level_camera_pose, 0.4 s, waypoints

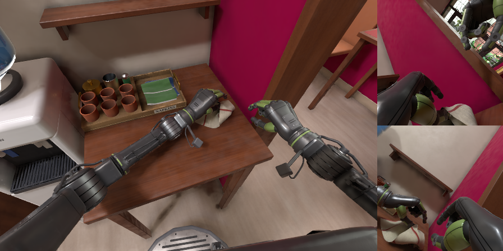R 199 409 363, -36 64 68, -30 -77 56, 10, tips 15 29 124, 15 64 125, 6 44 74, -10 40 66, -22 39 59. L 123 465 476, 70 45 55, -35 89 -28, 11, tips 15 -29 125, 16 -66 126, 7 -43 74, -10 -40 66, -21 -39 59. Base. Head -8 52. Camera 536, 0 79 61, 100 0 0
R550602341464564568470423556010t500500500i500500500m500500500r500500500l500500500 L531616369570545555465589472011t500500500i500500500m500500500r500500500l500500500 B500500500 E500500

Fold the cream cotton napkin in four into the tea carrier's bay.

R550602341464564568470423556009t500501500r500500499l500500499 L531616370571544555466590472010t500499500i500501500m499499500
